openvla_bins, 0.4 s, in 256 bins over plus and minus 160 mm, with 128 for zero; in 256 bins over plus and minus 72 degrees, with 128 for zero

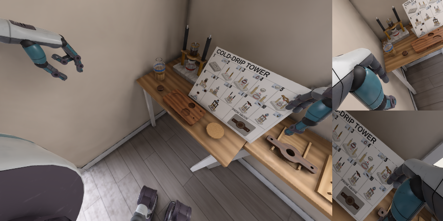R 437 27 383, -1 54 84, 59 -68 44, 95, tips 21 1 153, 30 115 155, 5 116 154. L -355 -145 410, 0 55 84, -66 63 -41, 22, tips 21 -29 154, 22 -87 155, 9 -55 93. Base. Camera 555, 0 -55 -83

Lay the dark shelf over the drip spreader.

189 169 123 128 134 139 203 128 128 128 128 128 128 128 128 128 128 128 128 128 128 128 46 128 128 128 128 128 128 128 128 128 128 128 128
